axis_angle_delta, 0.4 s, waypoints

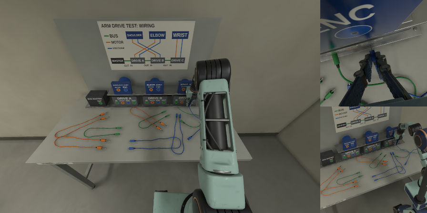R 707 -64 63, 28 1 -96, 5 -100 1, 11. Base. Camera 3 139 664, 74 3 -67, 4 -100 0

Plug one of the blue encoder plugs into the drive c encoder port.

position: 0.8 0.0 0.0; rotation: -0.25 -0.95 0.20 0.1; gripper: 0.0
